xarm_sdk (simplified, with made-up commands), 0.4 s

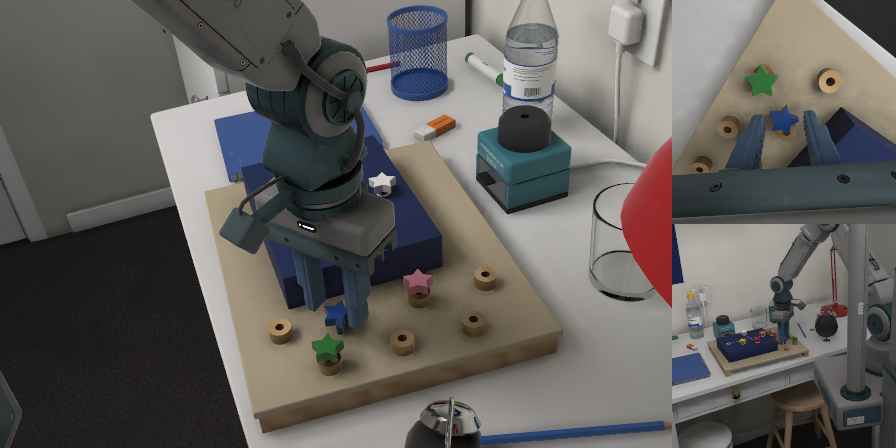R 459 274 70, 0 1 -100, -82 57 1, 36. Camera 499 -233 554, -5 79 -61, 100 -1 -10
arm.set_servo_cartesian([458.8, 273.6, 70.1, 179.7, 0.2, -124.6])
arm.set_gripper_position(278)

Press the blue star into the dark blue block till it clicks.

arm.set_servo_cartesian([458.8, 273.8, 60.7, 179.7, 0.2, -124.6])
